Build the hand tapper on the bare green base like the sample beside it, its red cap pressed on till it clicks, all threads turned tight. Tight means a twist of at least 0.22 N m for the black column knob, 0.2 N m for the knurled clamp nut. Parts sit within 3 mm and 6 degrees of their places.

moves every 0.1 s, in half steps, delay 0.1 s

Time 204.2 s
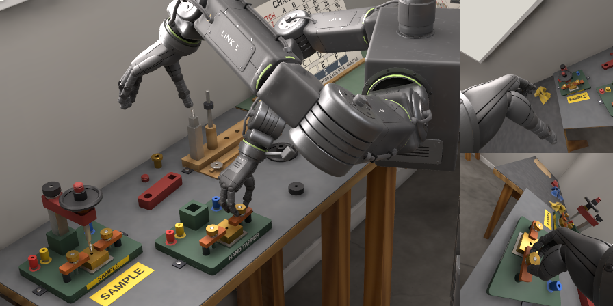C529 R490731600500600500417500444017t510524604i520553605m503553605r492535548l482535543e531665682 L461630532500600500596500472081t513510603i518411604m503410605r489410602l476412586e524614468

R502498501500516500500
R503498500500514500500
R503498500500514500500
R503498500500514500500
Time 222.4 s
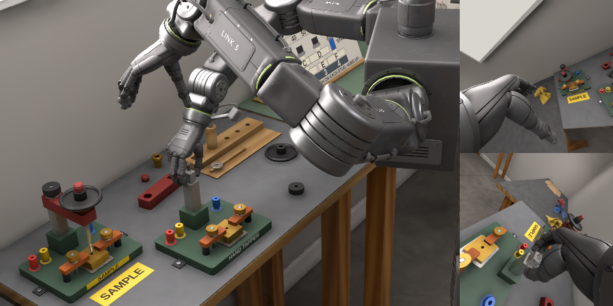C529 R464711606500600499436499423034t512516605i520563605m505563605r492533554l482533549e525647679 L461630532500600500596500472081t513510603i518411604m503410605r489410602l476412586e525614468

R489454527500518500500i500507500
R483482535500530500500
R481502538500542500500
R480516540500548500500
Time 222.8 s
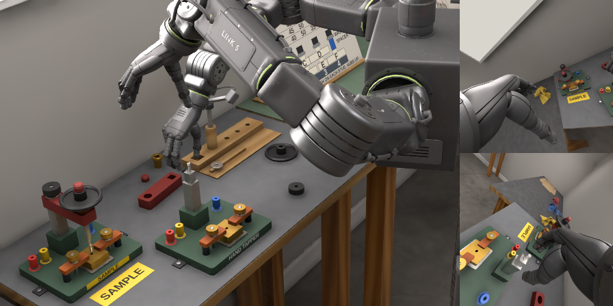C529 R462702609500600499430499428049t512509605i520570605m505570605r492533555l482533550e527642681 L461630532500600500596500472081t513510603i518411604m503410605r489410602l476412586e525614468

R478522541500552500500
R479528544500552500500e498504499
R476530547500552500500
R475532549500552500500
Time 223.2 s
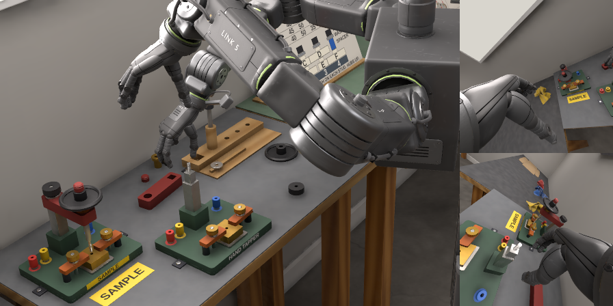C529 R459706615500600499414499449049t512508605i520570605m505571605r492533555l482533550e528642682 L461630532500600500596500472081t513510603i518411604m503410605r489410602l476412586e525614468

R475534549500552500500
R475534549502554501500
R476534547502554501500
R475532549502554501500
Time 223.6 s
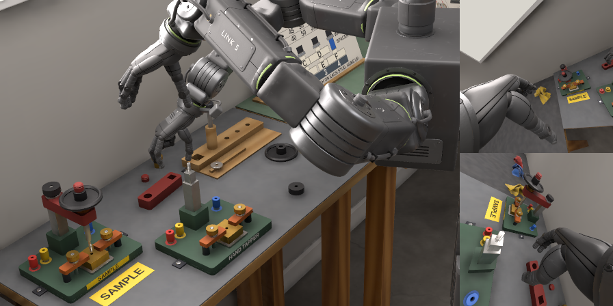C529 R454711623500600498403500476050t512508605i520570605m505571605r492533555l482533550e527645681 L461630532500600500596500472081t513510603i518411604m503410605r489410602l476412586e525614468

R476532547500552500500
R475532549500552500500
R475534549500552500500e484524478
R476534547502552501500e484520478
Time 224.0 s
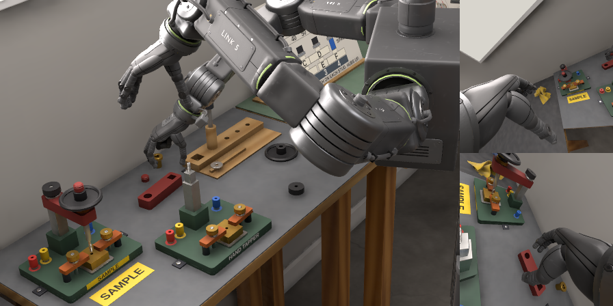C529 R450717630500600499400500505050t512508605i520570605m505571605r492533555l482533550e526649680 L461630532500600500596500472081t513510603i518411604m503410605r489410602l476412586e525614468

R478532546502552501500
R478532541503552500500
R480528540503552500500
R483532535500548500500
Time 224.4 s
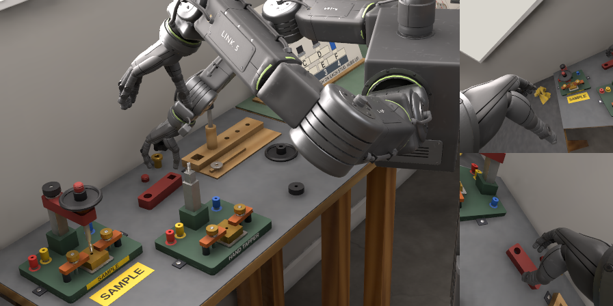C529 R446722638500600499406500533050t512508605i520570605m505571605r492533555l482533550e524653677 L461630532500600500596500472081t513510603i518411604m503410605r489410602l476412586e525614468

R485534533502540501500
R487538527500526500500
R490538523502514501500
R493532515
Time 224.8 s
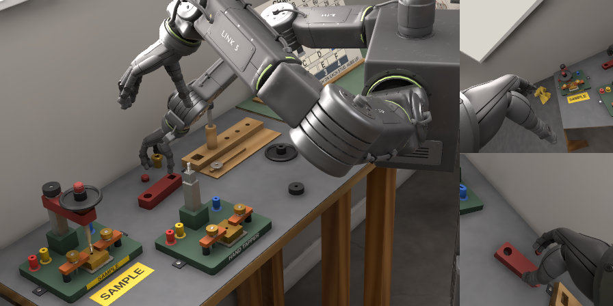C529 R443727643500600500416500554050t512508605i520570605m505571605r492533555l482533550e521657672 L461630532500600500596500472081t513510603i518411604m503410605r489410602l476412586e525614468

R498524509
R502514504
R504510501
hold
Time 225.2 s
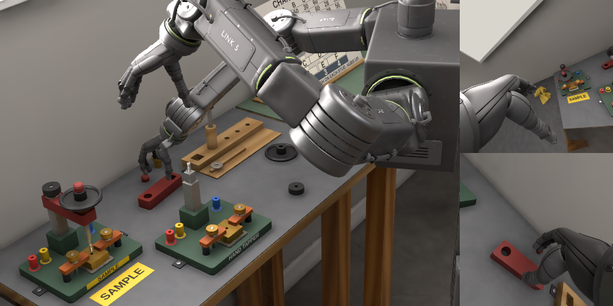C529 R442732645500600500417500556050t512508605i520570605m505571605r492533555l482533550e521660671 L461630532500600500596500472081t513510603i518411604m503410605r489410602l476412586e525614468

R502502501
hold
hold
hold
R503522502t500503500i500497500m500497500e496508489
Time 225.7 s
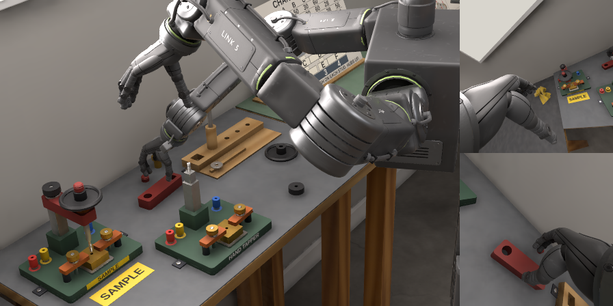C529 R442733645500600500417500556050t512508605i520570605m505571605r492533555l482533550e521661670 L461630532500600500596500472081t513510603i518411604m503410605r489410602l476412586e525614468

R503546502t500507500e495522481
R504558501t500502500i500498500m500498500
R504554501
R503534500
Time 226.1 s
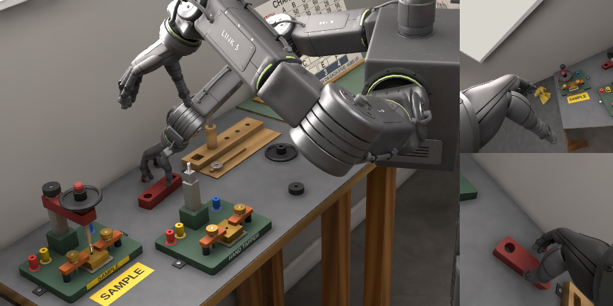C529 R442738645500600500417500556043t512513605i520568605m505568605r492533555l482533550e521663669 L461630532500600500596500472081t513510603i518411604m503410605r489410602l476412586e525614468

hold
hold
Rt500502500i500497500m500497500
Rt500504500i500495500m500495500
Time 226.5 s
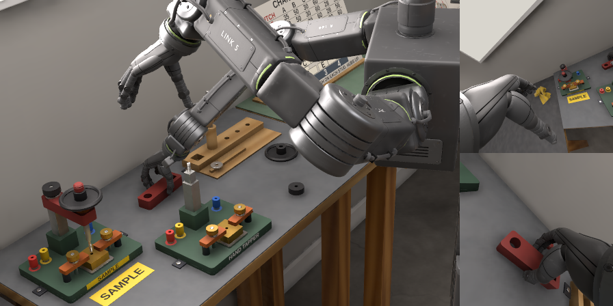C529 R442743645500600500417500556044t512511605i520568605m505568605r492533555l482533550e521666667 L461630532500600500596500472081t513510603i518411604m503410605r489410602l476412586e525614468

Rt500504500i500495500m500495500
Rt500504500i500495500m500495500
Rt500499500i500495500m500495500
Rt500501500i500499500m500499500
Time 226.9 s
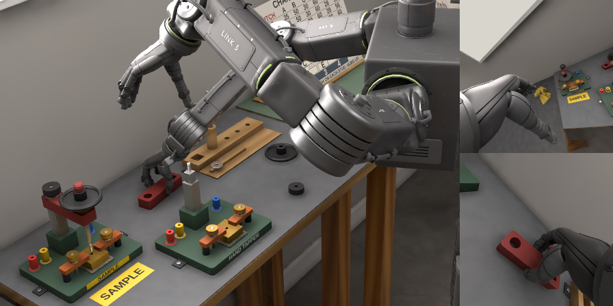C529 R442743645500600500417500556036t512514605i520562606m505562606r492533555l482533550e521666667 L461630532500600500596500472081t513510603i518411604m503410605r489410602l476412586e525614468

Rt501511498i499496499m500496498r500500499
Rt502521495i499492498m500493497r500500498l500500498
Rt502526493i499489497m499490496r500500497
Rt502524494m499489497l501500498
R502494501t502524493i499487497m499488496r500500498l501500498
R504468501r500500498
R506436499r500500498l500500498
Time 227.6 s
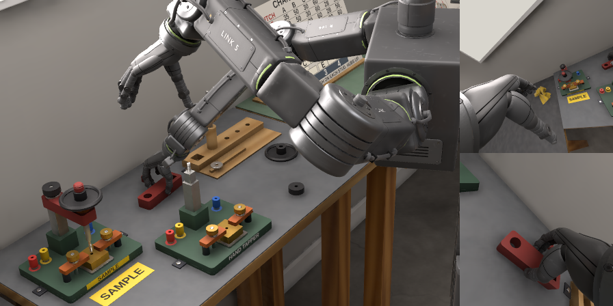C529 R442743645500600500417500556033t512516604i520561605m505561605r492533552l483533547e521666667 L461630532500600500596500472081t513510603i518411604m503410605r489410602l476412586e525614468

R506398495e502442527
R511372488r500500498l500500498e503428530
R516358482e504422528
R523356473498498499500e503424522
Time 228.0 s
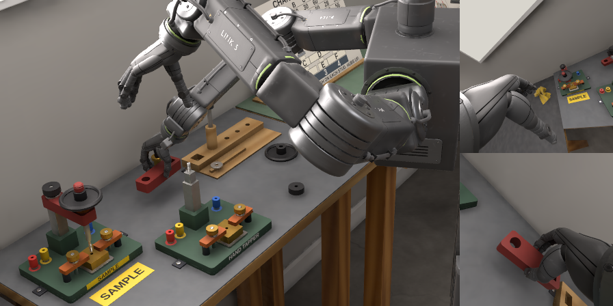C529 R442728644499600500417499556033t513516604i520561605m505561605r492533550l482533545e521659671 L461630532500600500596500472081t513510603i518411604m503410605r489410602l476412586e525614468

R525374467498488499500e507430520
R528394463498476499500r500501499l500501499
R528420463501464498500
R530436465500456500500
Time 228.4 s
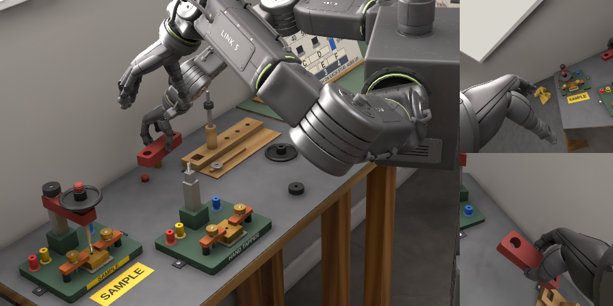C529 R446709639499600500413500550033t513516604i520561605m505561605r492534548l482533544e523647675 L461630532500600500596500472081t513510603i518411604m503410605r489410602l476412586e525614468

R530448465500452500500
R531456463500450500500r500501499l500501500
R530460460500450500500
R532466459500448500500
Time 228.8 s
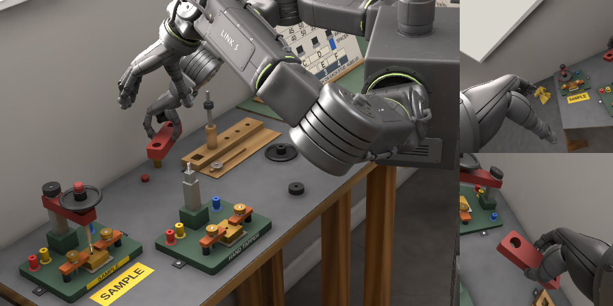C529 R450701633500600500403500526033t513516604i520561605m505561605r492534548l482534543e526642679 L461630532500600500596500472081t513510603i518411604m503410605r489410602l476412586e525614468

R534472455500448500500
R536476452498448499500t501524494r499501499l500501499e512484511
R537478448498450499500
R538482446500450500500
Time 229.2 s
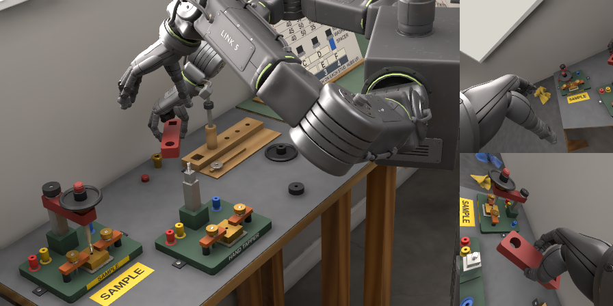C529 R455697625500600500400500498033t512516604i520561605m505561605r492535547l482535543e528640682 L461630532500600500596500472081t513510603i518411604m503410605r489410602l476412586e525614468

R540484445500450500500
R540486445500448500500
R540486445500448500500
R541488446500448500500
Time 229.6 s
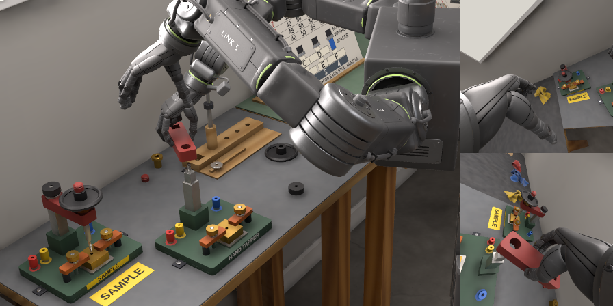C529 R461695617500600500404500471033t512516605i520561605m505561605r491536547l481536542e529639683 L461630532500600500596500472081t513510603i518411604m503410605r489410602l476412586e525614468

R540488448498450499500
R539488449497450500500e496494495
R536490452498450499500
R534492455499450502500
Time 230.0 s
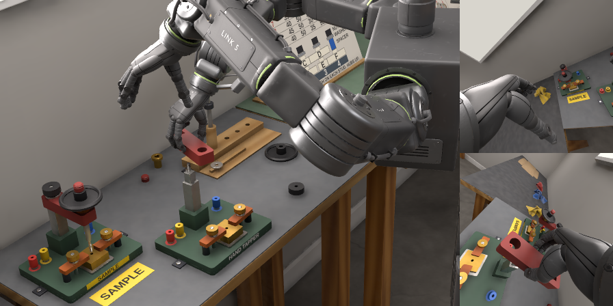C529 R466693608500600500416500445033t511516605i520561605m505561605r491536547l481536542e529639682 L461630532500600500596500472081t513510603i518411604m503410605r489410602l476412586e525614468

R530498460500454500500
R528502463500460500500
R524510468500472500500
R521516473
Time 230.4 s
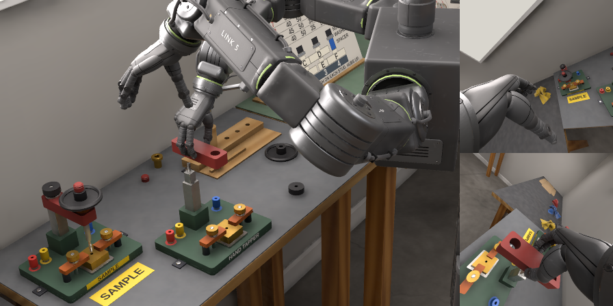C529 R471693601500600500432500426033t511516605i520561605m505561605r491536547l481536542e527639681 L461630532500600500596500472081t513510603i518411604m503410605r489410602l476412586e525614468

R515518484
R509518492t503525493m500488497r500501500
R506512499
R504508501
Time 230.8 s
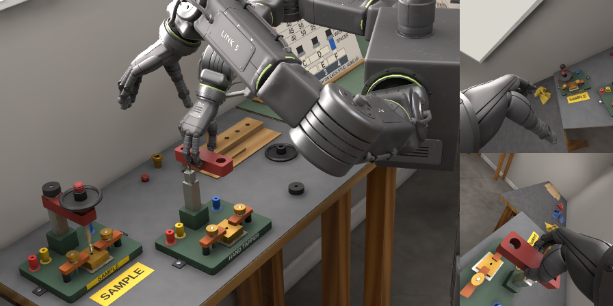C529 R473696598500600500436500423033t512516604i520561605m505561605r491536547l481536542e526641680 L461630532500600500596500472081t513510603i518411604m503410605r489410602l476412586e525614468

hold
hold
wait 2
R503508500502502501500
R504518498502504501500
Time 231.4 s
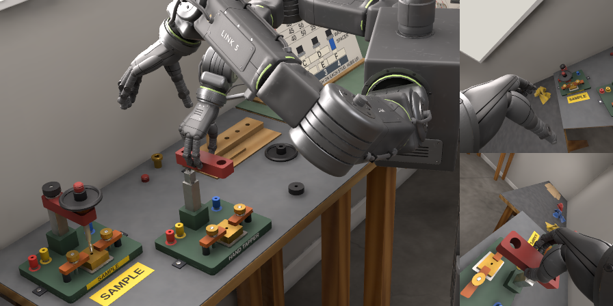C529 R473697598500600500436500423033t512516604i520561605m505561606r491536547l481536542e526641680 L461630532500600500596500472081t513510603i518411604m503410605r489410602l476412586e525614468

R504528498
R504530501502502501500e495508494
R504526501
R506518502
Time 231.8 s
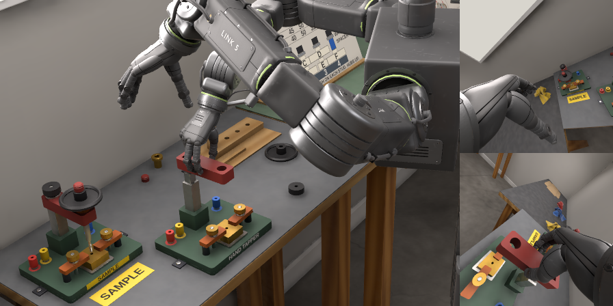C529 R473701598500600501435500424033t512516604i520561605m505561606r491536547l481536542e525643679 L461630532500600500596500472081t513510603i518411604m503410605r489410602l476412586e525614468

R506510502
R506506502
hold
hold
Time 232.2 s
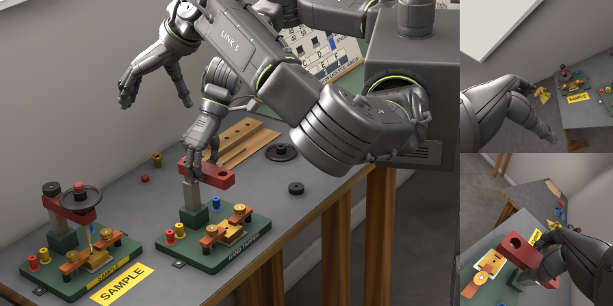C529 R473704598499600501435500424033t512516604i520561605m505561606r491536547l481536542e525644679 L461630532500600500596500472081t513510603i518411604m503410605r489410602l476412586e525614468

R501500498
R500500497
hold
Rt504525493m500488496
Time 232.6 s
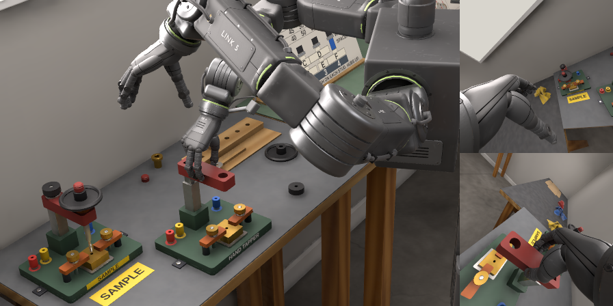C529 R473705598499600501435500424033t512516604i520561605m505561606r491536547l481536542e525644679 L461630532500600500596500472081t513510603i518411604m503410605r489410602l476412586e525614468

R504498501
R505500504
hold
R503500502
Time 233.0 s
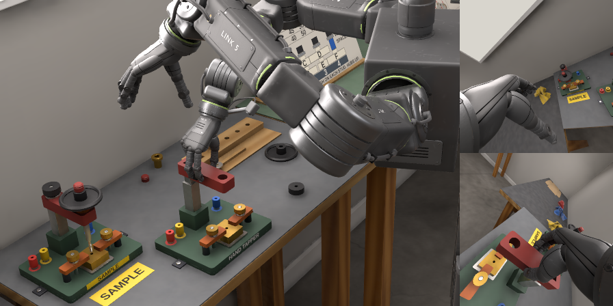C529 R473705598499600501435500424033t513516605i520561605m506561605r491536547l481536542e525644678 L461630532500600500596500472081t513510603i518411604m503410605r489410602l476412586e525614468

hold
hold
hold
R504492501
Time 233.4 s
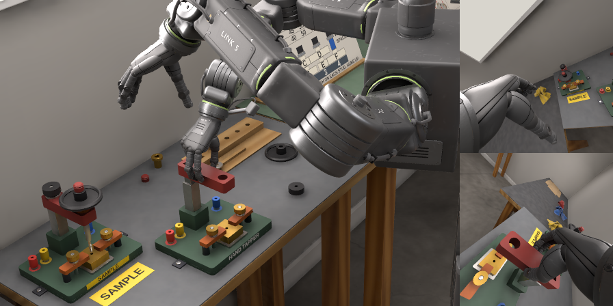C529 R473705598499600501435500424033t513516605i520561605m506561605r491536547l481536542e525644679 L461630532500600500596500472081t513510603i518411604m503410605r489410602l476412586e525614468

R504488501
R503484502
R503484502
R503486502
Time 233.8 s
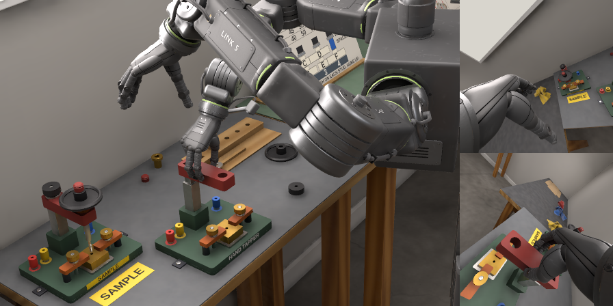C529 R473704598499600501435500424033t513516605i520561605m506561605r491536547l481536542e525644679 L461630532500600500596500472081t513510603i518411604m503410605r489410602l476412586e525614468

hold
hold
hold
hold
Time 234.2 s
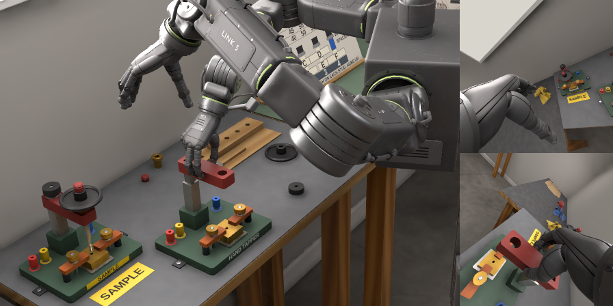C529 R473703598499600501435500424033t513516605i520561605m506561605r491536547l481536542e525643679 L461630532500600500596500472081t513510603i518411604m503410605r489410602l476412586e525614468

R502496501502498501500
R502496501502496501500
R502500501502494501500
R503504502
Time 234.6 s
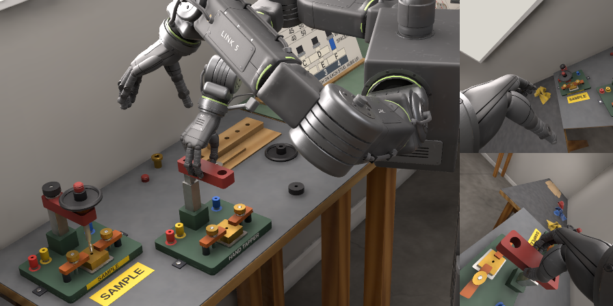C529 R473703598499600502435501424033t513516605i520561605m506561605r491536547l481536542e525643679 L461630532500600500596500472081t513510603i518411604m503410605r489410602l476412586e525614468

R505506504
R505504504
R505502504
hold
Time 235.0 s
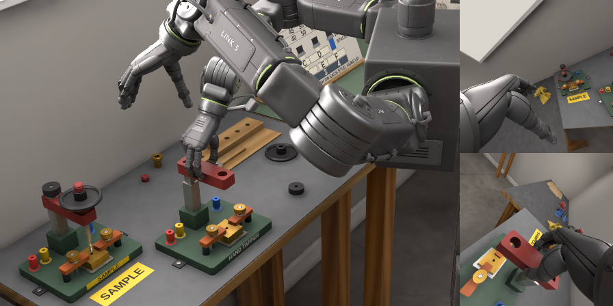C529 R473704598499600502437501423033t513516605i520561605m506561605r491536547l481536542e525644679 L461630532500600500596500472081t513510603i518411604m503410605r489410602l476412586e525614468

R501500498t501525493
R499500494
hold
hold
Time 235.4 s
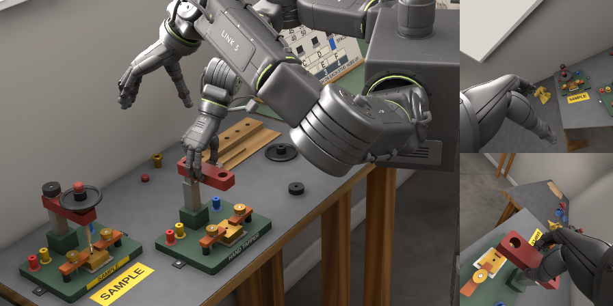C529 R473705598499600502437501423033t513516605i520561605m506561605r491536547l481536542e525644678 L461630532500600500596500472081t513510603i518411604m503410605r489410602l476412586e525614468

R505498504
R508498506
hold
hold
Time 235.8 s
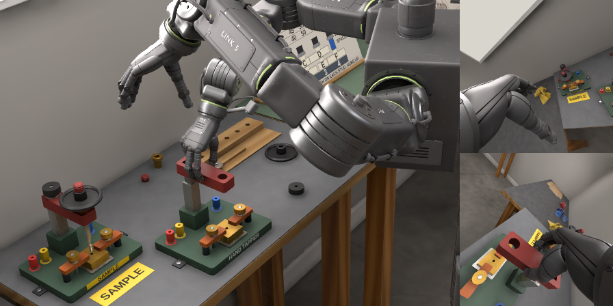C529 R473705598499600502437501423033t512516605i520561605m506561605r491536547l481536542e525644678 L461630532500600500596500472081t513510603i518411604m503410605r489410602l476412586e525614468

R503500502
R500500500
hold
hold
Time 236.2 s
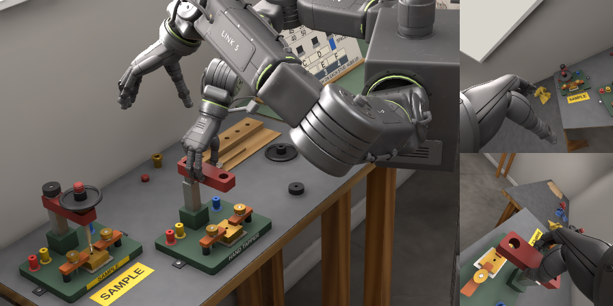C529 R473705598499600502437501423033t512516605i520561605m506561605r491536547l481536542e525644679 L461630532500600500596500472081t513510603i518411604m503410605r489410602l476412586e525614468

R502498501
hold
hold
hold
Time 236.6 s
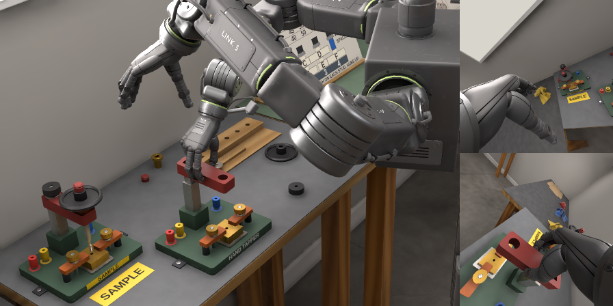C529 R473705598499600502437501423033t512516605i520561605m506561605r491536547l481536542e525644678 L461630532500600500596500472081t513510603i518411604m503410605r489410602l476412586e525614468

hold
R502498501
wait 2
R502494501
R502490501
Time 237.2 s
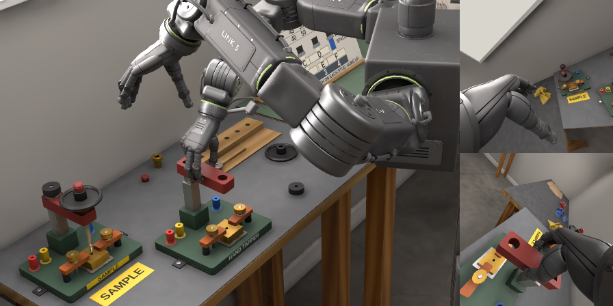C529 R472705598499600502437501423033t513516605i520561605m506561605r491536547l481536542e525645678 L461630532500600500596500472081t513510603i518411604m503410605r489410602l476412586e525614468

R502486501
R502486501
R503488502
hold
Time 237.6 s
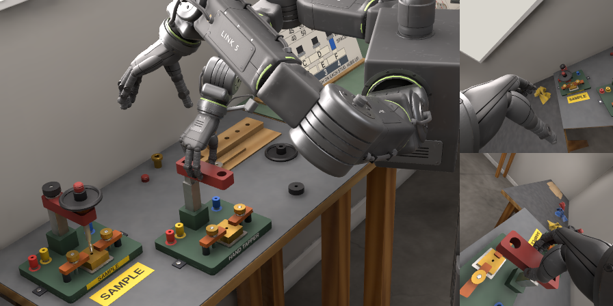C529 R472704598499600502437501423033t512516605i520561605m506561605r491536547l481536542e525644678 L461630532500600500596500472081t513510603i518411604m503410605r489410602l476412586e525614468

hold
hold
R503496500
hold
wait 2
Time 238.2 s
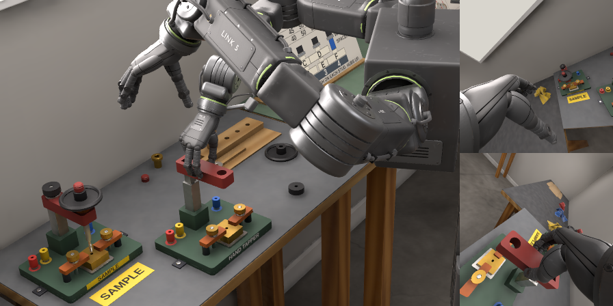C529 R472703598499600502437501423033t512516605i520561605m506561605r491536547l481536542e525644678 L461630532500600500596500472081t513510603i518411604m503410605r489410602l476412586e525614468

R504496501498502499500
R506498502498504499500
R506500502
R505504504
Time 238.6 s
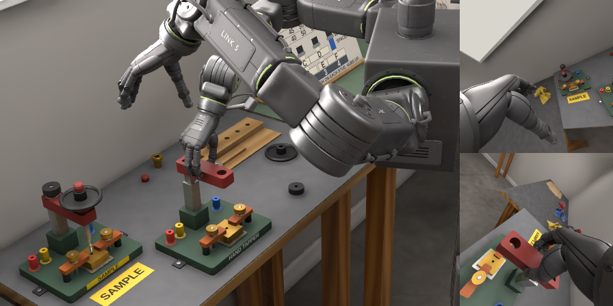C529 R472703598499600502436501423033t512516605i520561605m506561605r491536547l481536542e525644679 L461630532500600500596500472081t513510603i518411604m503410605r489410602l476412586e525614468

R505506504
hold
R505502504
R504500501
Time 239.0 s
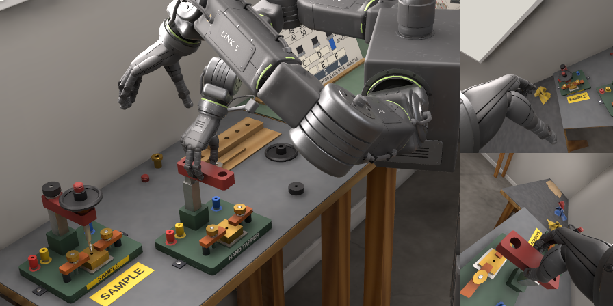C529 R473704598499600502435501424033t512516605i520561605m506561605r491536547l481536542e525644679 L461630532500600500596500472081t513510603i518411604m503410605r489410602l476412586e525614468

R501500498
R498500496
hold
R501498498
